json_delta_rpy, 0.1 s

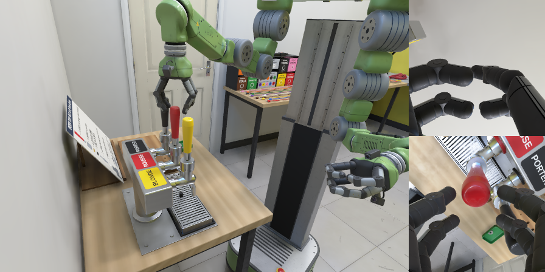R 595 -174 368, -1 0 -100, 60 -80 0, 43, tips 18 -30 147, 18 30 147, -18 30 146, -18 -29 147. L 522 282 293, 92 -36 -16, 40 85 35, 0, tips 0 0 147, 18 -11 108, -18 -11 108, -18 11 108. Base. Camera 1010 352 605, -64 -62 -45, -71 70 4

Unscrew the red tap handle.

{"right": {"position": {"x": 0.6, "y": 0.1, "z": -3.9}, "grip": 0.17, "thumb": {"thumb_x": 0.0, "thumb_y": 4.9, "thumb_z": 0.0}, "index": {"index_x": 0.0, "index_y": -4.6, "index_z": 0.0}, "middle": {"middle_x": 0.0, "middle_y": -4.2, "middle_z": -0.8}, "ring": {"ring_x": 0.0, "ring_y": 4.8, "ring_z": 0.0}}}
